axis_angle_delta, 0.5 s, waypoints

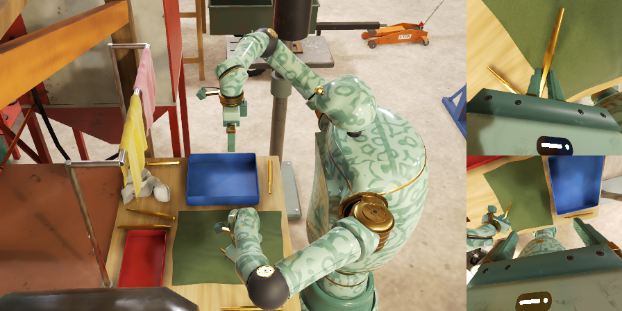R 401 -91 370, 0 0 -100, 0 -100 0, 110. L 367 151 52, -1 -1 -100, -71 -71 1, 14. Base. Camera 403 972 1235, -1 -75 -66, -100 1 0

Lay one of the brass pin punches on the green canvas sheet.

right position: 0.0 0.0 0.0
left position: 5.6 -7.2 -0.5; rotation: 0.00 -0.01 -1.00 33.4; gripper: 0.8
base: 0.0 0.0 0.0
